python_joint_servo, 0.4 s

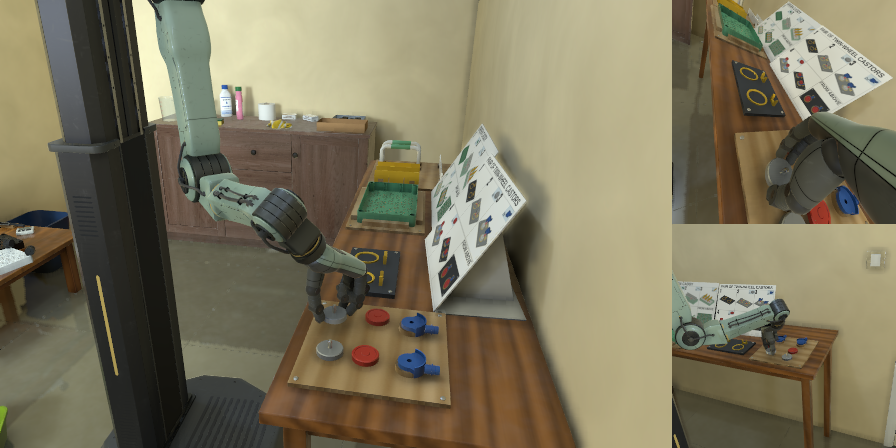R joints 49 5 96 38 -98 -83, 431 -219 853, 0 0 -100, 76 65 0, 42, tips 20 23 149, 31 83 150, 8 85 150, -14 49 76. Torso joints 745. Base. Camera 515 -1022 1363, -10 92 -38, 99 11 1
arm.servo_j([0.863, 0.081, 1.672, 0.656, -1.712, -1.455])
arm.gripper.move(0.042)
arm.move_thumb(0.020, 0.023, 0.149)
arm.move_index(0.031, 0.083, 0.150)
arm.move_middle(0.008, 0.085, 0.150)
arm.move_ring(-0.014, 0.049, 0.076)
torso.move(0.745)
base.move(0.000, 0.000, 0.000)

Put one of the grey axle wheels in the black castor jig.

arm.servo_j([0.705, -0.016, 1.874, 0.645, -1.701, -1.268])
arm.gripper.move(0.028)
arm.move_thumb(0.021, 0.039, 0.146)
arm.move_index(0.030, 0.075, 0.148)
arm.move_middle(0.008, 0.077, 0.147)
arm.move_ring(-0.014, 0.049, 0.072)
